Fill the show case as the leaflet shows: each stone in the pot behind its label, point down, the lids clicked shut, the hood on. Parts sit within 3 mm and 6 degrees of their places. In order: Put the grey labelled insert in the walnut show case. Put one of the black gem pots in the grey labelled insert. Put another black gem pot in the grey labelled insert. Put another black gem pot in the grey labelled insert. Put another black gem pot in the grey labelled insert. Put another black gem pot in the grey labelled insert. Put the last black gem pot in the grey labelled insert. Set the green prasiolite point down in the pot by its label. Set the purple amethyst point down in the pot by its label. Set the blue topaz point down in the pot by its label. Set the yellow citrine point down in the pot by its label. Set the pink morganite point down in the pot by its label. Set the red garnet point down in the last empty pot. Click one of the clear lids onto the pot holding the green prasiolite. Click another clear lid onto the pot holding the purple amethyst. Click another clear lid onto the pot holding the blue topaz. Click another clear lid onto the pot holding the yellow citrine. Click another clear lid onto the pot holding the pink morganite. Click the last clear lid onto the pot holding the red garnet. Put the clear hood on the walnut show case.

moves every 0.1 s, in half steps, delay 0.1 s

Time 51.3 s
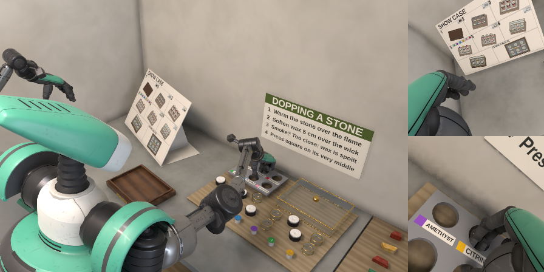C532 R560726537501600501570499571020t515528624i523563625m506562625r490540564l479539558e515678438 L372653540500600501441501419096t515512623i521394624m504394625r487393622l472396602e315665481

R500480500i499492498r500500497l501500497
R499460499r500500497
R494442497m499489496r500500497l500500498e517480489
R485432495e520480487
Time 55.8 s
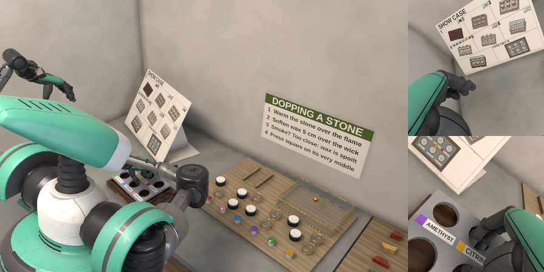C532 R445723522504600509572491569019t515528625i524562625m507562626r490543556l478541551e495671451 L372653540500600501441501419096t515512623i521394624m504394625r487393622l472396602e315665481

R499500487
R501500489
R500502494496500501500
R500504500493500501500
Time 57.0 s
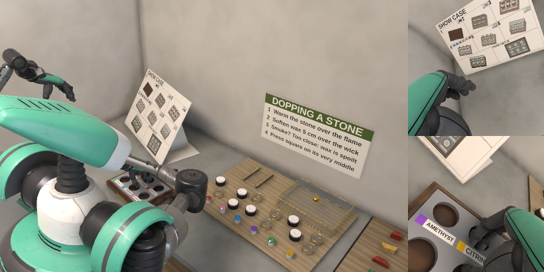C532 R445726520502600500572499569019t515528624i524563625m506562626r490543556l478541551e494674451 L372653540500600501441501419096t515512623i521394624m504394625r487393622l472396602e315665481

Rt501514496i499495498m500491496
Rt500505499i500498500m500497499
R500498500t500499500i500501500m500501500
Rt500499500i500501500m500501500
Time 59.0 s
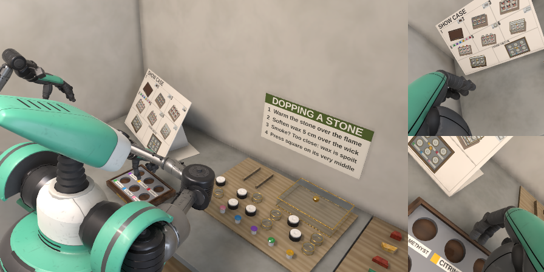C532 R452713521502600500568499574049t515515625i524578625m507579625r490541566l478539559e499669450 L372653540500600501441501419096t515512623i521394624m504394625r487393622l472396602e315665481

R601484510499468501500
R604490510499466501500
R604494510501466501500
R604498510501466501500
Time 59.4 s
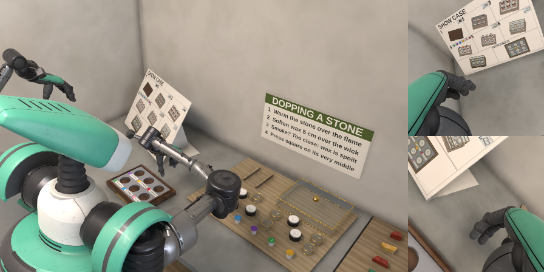C532 R473710523502600499548500588049t515515625i524578625m507579625r490541566l478539559e516667440 L373653540500600501441501419096t515512623i521394624m504394625r487393622l472396602e315665481

R606500509500466500500e555498442
R606500509499466501500
R607500510500466503500
R607504510501466501500
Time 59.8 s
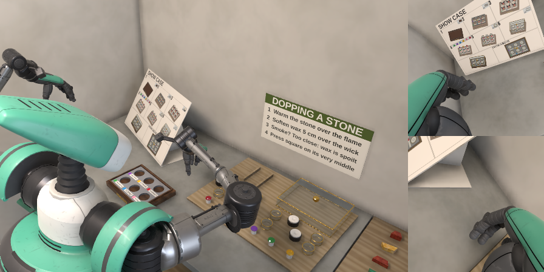C532 R496710525501600499524501597049t515515625i524578625m507579625r490541566l478539559e528667428 L372653540500600501441501419096t515512623i521394624m504394625r487393622l472396602e315665481

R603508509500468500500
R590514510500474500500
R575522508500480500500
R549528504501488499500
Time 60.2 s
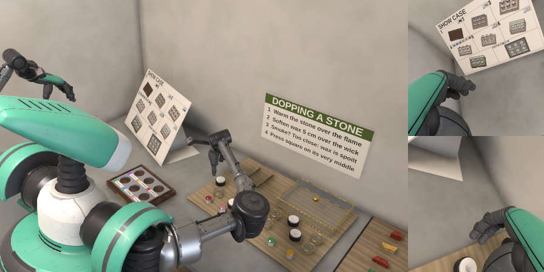C532 R516713527500600499503501600049t515515625i524578625m507579625r490541566l478539559e532669421 L373653540500600501441501419096t515512623i521394624m504394625r487393622l472396602e315665481

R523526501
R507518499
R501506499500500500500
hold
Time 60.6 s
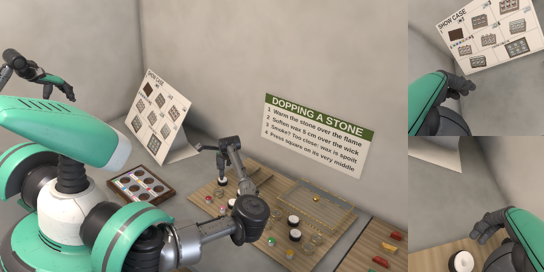C532 R521717528501600500499500600049t515515625i524578625m507579625r490541566l478539559e532672420 L372653540500600501441501419096t515512623i521394624m504394625r487393622l472396602e315665481

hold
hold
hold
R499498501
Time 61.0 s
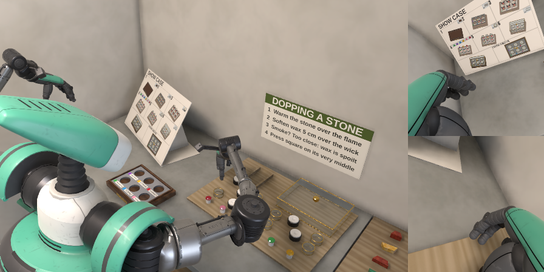C532 R521717528501600499499501600049t515515625i524578625m507579625r490541566l478539559e532672420 L372653540500600501441501419096t515512623i521394624m504394625r487393622l472396602e315665481

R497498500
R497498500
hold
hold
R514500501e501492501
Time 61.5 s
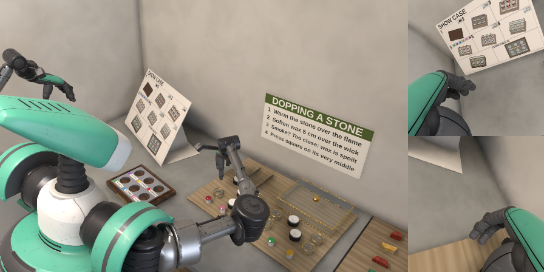C532 R521717528501600499499501600049t515515625i524578625m507579625r490541566l478539559e532672420 L372653540500600501441501419096t515512623i521394624m504394625r487393622l472396602e315665481

R527500503
R541500503
R549500504
R554500505
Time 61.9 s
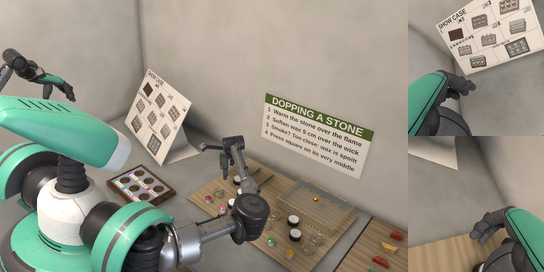C532 R526717528501600499499501600049t515515625i524578625m507579625r490541566l478539559e532671421 L372653540500600501441501419096t515512623i521394624m504394625r487393622l472396602e315665481

R551500505
R541500503
R531500501
hold
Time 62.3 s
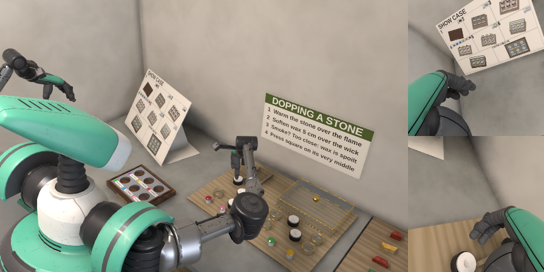C532 R536717529500600499499501600049t515515625i524578625m507579625r490541566l478539559e531671422 L372653540500600501441501419096t515512623i521394624m504394625r487393622l472396602e315665481

hold
R500498500
hold
R500500500
R500510500
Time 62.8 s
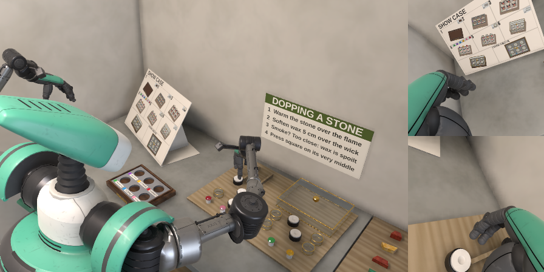C532 R538718529501600499499501600049t515515625i524578625m507579625r490541566l478539559e531671422 L372653540500600501441501419096t515512623i521394624m504394625r487393622l472396602e315665481

R500520500
R501530499501500501500
R501534499t500504500i500497500m500497500
R501532499t500506500i500495500m500495500
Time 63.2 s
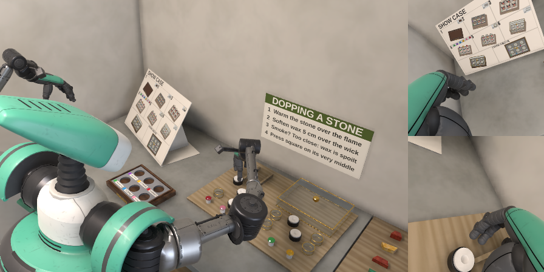C532 R538721529500600500499500600049t515515625i524578625m507579625r490541566l478539559e531673422 L372653540500600501441501419096t515512623i521394624m504394625r487393622l472396602e315665481

R500522500i500495500m500495500
R499512499t500505500i500495500m500495500
Rt500505500i500495500m500495500
R500500500t500505500i500495500m500495500
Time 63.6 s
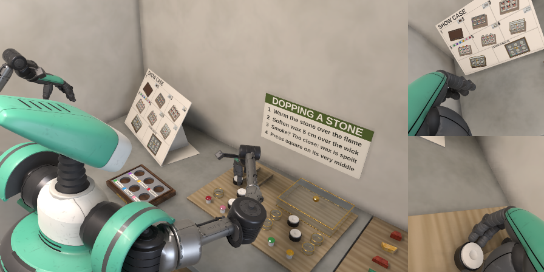C532 R539727529500600500499500600038t515520625i524573625m506573625r490541566l478539559e530675422 L372653540500600501441501419096t515512623i521394624m504394625r487393622l472396602e315665481

Rt500502500i500499500m500499500
Rt501508498i499497499m500498499r500500499l501500499
Rt501514497i499495499m500496498r500500497l501500497
Rt502516496i499493498m499493498
Ri499492498r500500497l501500497
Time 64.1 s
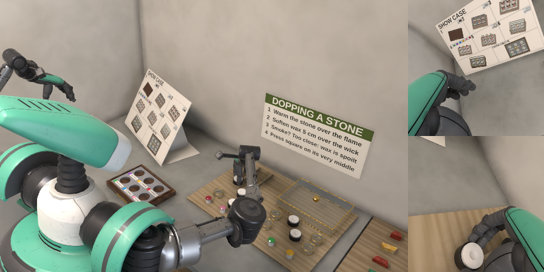C532 R538727529500600500499500600034t515522625i524572626m507572625r490541565l479539558e530675422 L372653540500600501441501419096t515512623i521394624m504394625r487393622l472396602e315665481

R500488500t501515497i499491498m500492498r500500497l501501498
R500470500m500493498l500501498
R497452500r500500497l500500498e506474500
R487440498500498500500l500500498
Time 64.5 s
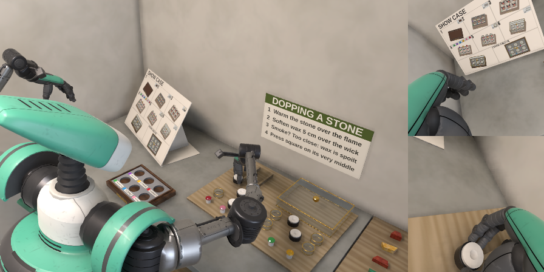C532 R539724529500600500499500600033t515523625i524571625m506571625r491540561l479540555e530674422 L373653540500600501441501419096t515512623i521394624m504394625r487393622l472396602e315665481

R469438499500490500500r499500497l500501498
R443450497499482501500
R422464498499474501500
R411476497500466500500r500501498l500501499
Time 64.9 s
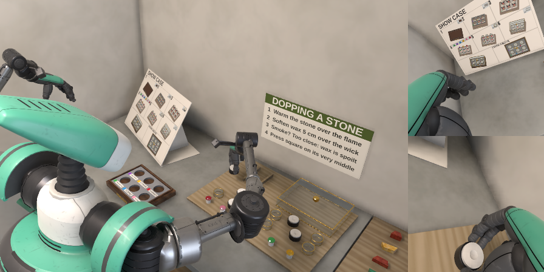C532 R532712529500600500493500600033t515523625i524571625m506571625r490540558l479541552e531669422 L372653540500600501441501419096t515512623i521394624m504394625r487393622l472396602e315665481

R407484496500464500500
R405492497500464500500e491498517
R405496497500464500500
R405498497499464501500r500502499l500500499
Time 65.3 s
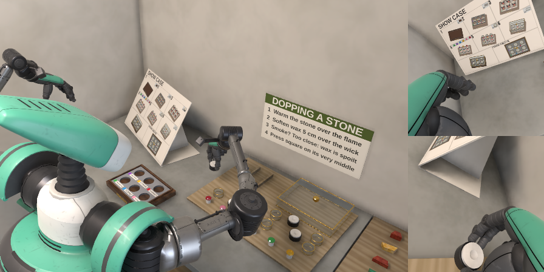C532 R512709528500600500468500595033t515523625i524571625m506571625r490541557l478542551e530669424 L372653540500600501441501419096t515512623i521394624m504394625r487393622l472396602e315665481

R407498496499464501500
R405500497500464500500
R405500497501464501500
R407500496499464501500
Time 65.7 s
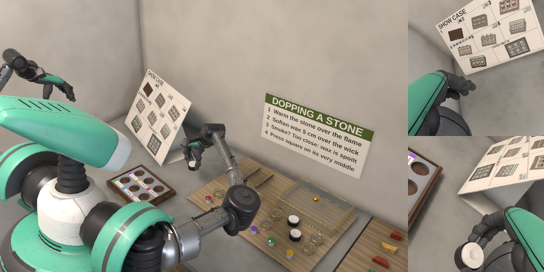C532 R492708528501600500443501582033t515523625i524571625m506571625r490543556l478542551e526671429 L372653540500600501441501419096t515512623i521394624m504394625r487393622l472396602e315665481

R407498496499464501500e467498535
R407498496500464500500e464496535
R407498496500464500500e460500534
R405500497501464501500t500515497e453502538
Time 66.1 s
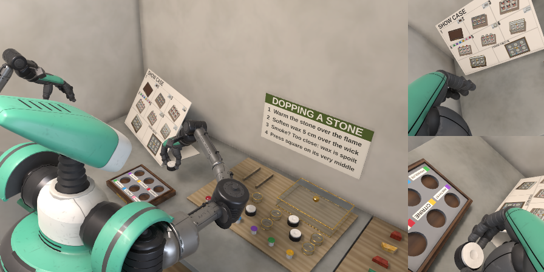C532 R472708527500600499423501564033t515523625i524571625m506571625r490543556l478541551e519671437 L372653540500600501441501419096t515512623i521394624m504394625r487393622l472396602e315665481

R405500497501464501500
R407500496500464500500
R407504496500464500500e440490538
R405506497500464500500e439474537
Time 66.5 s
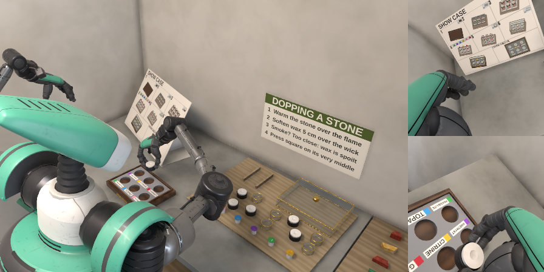C532 R452709527500600500409500541033t514523625i524571625m506571625r490543556l478541551e508671445 L372653540500600501441501419096t515512623i521394624m504394625r487393622l472396602e315665481

R411512497500470500500e440468533
R421520496501478501500e446478527
R443526497501488501500e460496518
R469530499e477510507
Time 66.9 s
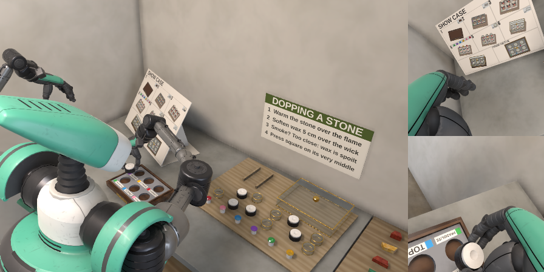C532 R432711526500600499402500519033t514523625i524571625m506571625r490543556l478541551e495666452 L372653540500600501441501419096t515512623i521394624m504394625r487393622l472396602e315665481

R489524499500498500500
R499512499
hold
hold
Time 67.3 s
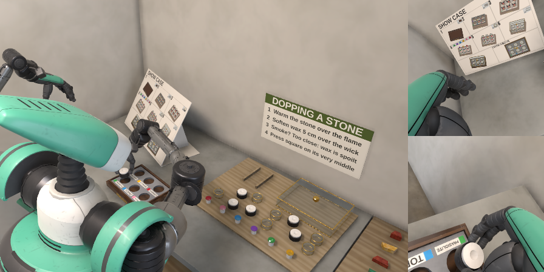C532 R428716526500600499401500517033t514523625i524571625m506571625r490543556l478541551e491668453 L372653540500600501441501419096t515512623i521394624m504394625r487393622l472396602e315665481

R500498500
R500502500
R500512500
R500522500
R501524501
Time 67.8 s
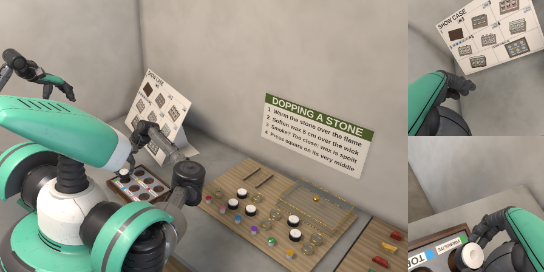C532 R428718526500600499401500517033t514523625i524571625m506571625r490543556l478541551e492668452 L372653540500600501441501419096t515512623i521394624m504394625r487393622l472396602e315665481

R500522500
R500520500
R501516499
hold
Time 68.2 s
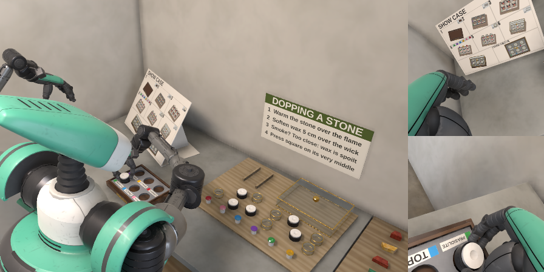C532 R428723526500600499401500517033t514523625i524571625m506571625r490543556l478541551e491671452 L372653540500600501441501419096t515512623i521394624m504394625r487393622l472396602e315665481

hold
hold
R500498500t501508498i500496499m500496499
R500496500t500499500i500499500m500499500
Ri500501500m500501500
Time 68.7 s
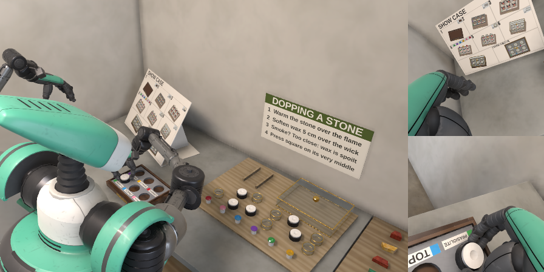C532 R428724526500600499401500517034t514522624i524571625m506571625r490543556l478541551e491672452 L372653540500600501441501419096t515512623i521394624m504394625r487393622l472396602e315665481

Rt500499500i500502500m500502500
Rt500499500i500503500m500503500
Rt500498500i500503500m500503500
Rt500496500i500503500m500503500r500500501l500500501
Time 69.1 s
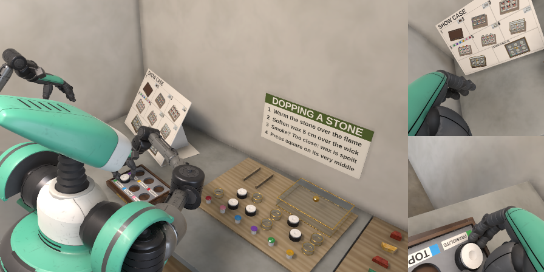C532 R428723526500600500401500517039t514520625i524574625m506574625r490543556l478541551e491671452 L372653540500600501441501419096t515512623i521394624m504394625r487393622l472396602e315665481

Rt501497500r500498504l500499503
R500496500r500499503l501497504
R500480500t501497500i500503500m500503500r500498506l500499504
R501462499r500499504l500500502
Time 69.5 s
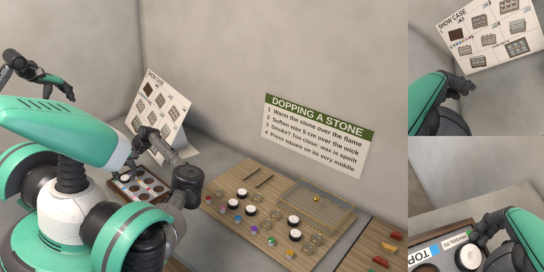C532 R428723526500600499401500517045t514517625i524576625m506576625r490542559l478539554e491671452 L372653540500600501441501419096t515512623i521394624m504394625r487393622l472396602e315665481

R512454495500502500500t500498500r500500504l501500502
R526454493500504500500r500500502l501500502e533474492
R554464485500512500500r500500502e560478480
R579474477500520500500r500500502l500500502e585486463
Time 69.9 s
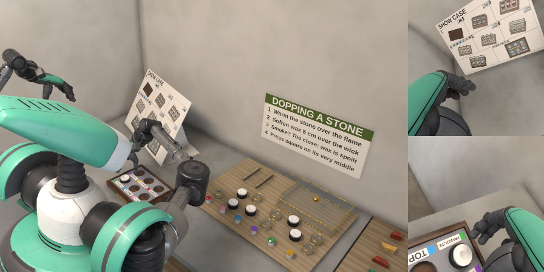C532 R432713525500600500402500519049t515514625i524579625m506579625r490541564l479540557e495667452 L372653540500600501441501419096t515512623i521394624m504394625r487393622l472396602e315665481

R598482470499528501500r500500502e596490448
R605490469499534501500l500500502e595490438
R606496468500536500500e588490433
R606500468500536500500l500500501e578492428
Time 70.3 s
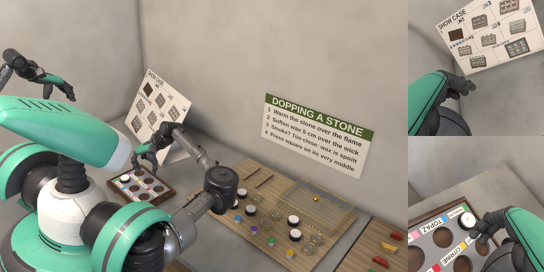C532 R453710519500600500409500541049t515514625i524579625m506579625r490541566l478539559e514664441 L373653540500600501441501419096t515512623i521394624m504394625r487393622l472396602e315665481

R606500468499536501500e568492427
R606498468497536500500
R606500468499536499500
R606500468499536499500
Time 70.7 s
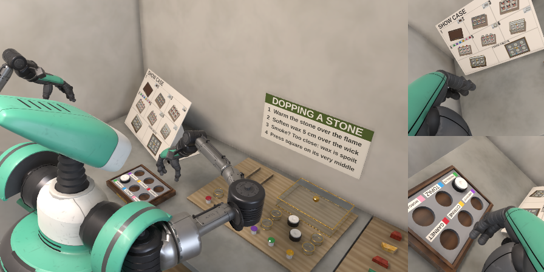C532 R476710512500600500423500564049t515514625i524579625m506579625r490541566l478539559e530663425 L372653540500600501441501419096t515512623i521394624m504394625r487393622l472396602e315665481

R606500468500536500500
R606500468500536500500e533490426
R606500468497536500500e526488433
R606500471499536499500e520492436
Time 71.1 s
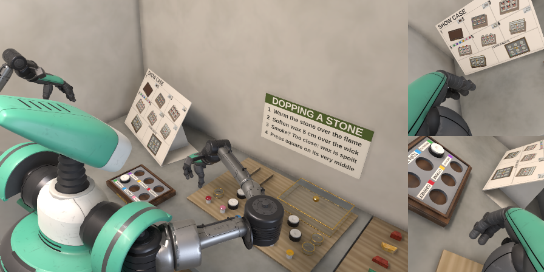C532 R499710505500600500443500582049t515514625i524579625m506579625r490541566l478539559e539662409 L372653540500600501441501419096t515512623i521394624m504394625r487393622l472396602e315665481

R606504471500536500500e515496440
R605508469500536500500
R593516472500528500500
R578522475499520499500
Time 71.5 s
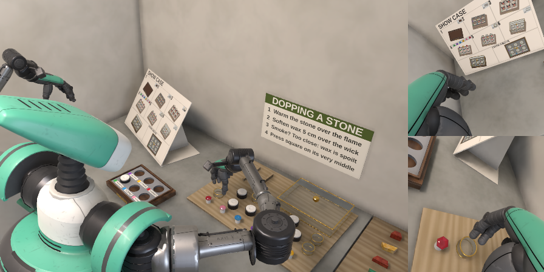C532 R521712498499600500467500594049t515514625i524579625m506579625r490541566l478539559e542661395 L372653540500600501441501419096t515512623i521394624m504394625r487393622l472396602e315665481

R552528485499510499500
R526528493
R509518498
hold
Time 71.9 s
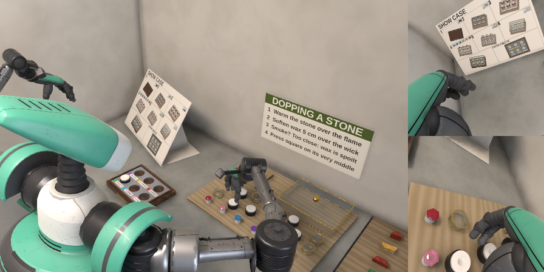C532 R531717495500600500473500596049t515514625i524579625m506579625r490541566l478539559e543663390 L372653540500600501441501419096t515512623i521394624m504394625r487393622l472396602e315665481

hold
hold
R497510500
R497522500500502500500
R499530499
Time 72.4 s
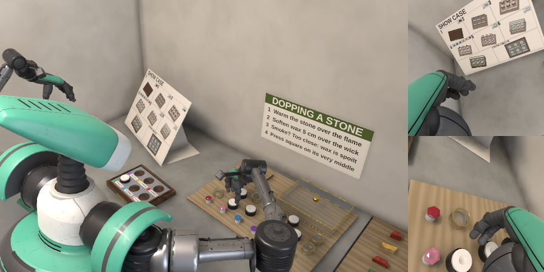C532 R531719495500600500473500596049t515514625i524579625m506579625r490541566l478539559e543664390 L372653540500600501441501419096t515512623i521394624m504394625r487393622l472396602e315665481

R501534499t500503500i500497500m500497500
R500530500t500505500i500495500m500495500e500504503
R499522499t500505500i500495500m500495500
R500512500501500499500t500505500i500495500m500495500
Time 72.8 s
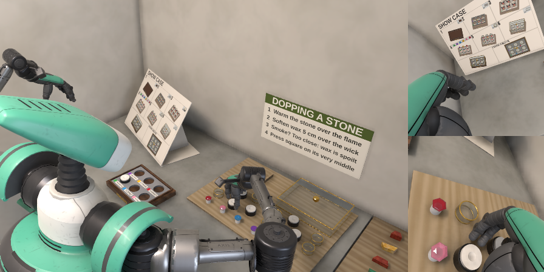C532 R531726495500600500474500596043t515518625i524575625m506575625r490541566l478539559e543666390 L373653540500600501441501419096t515512623i521394624m504394625r487393622l472396602e315665481

Rt500505500i500495500m500495500
Rt500505500i500495500m500495500
Rt500500499i500495500m500499500
Rt501505499i499499500m500498499
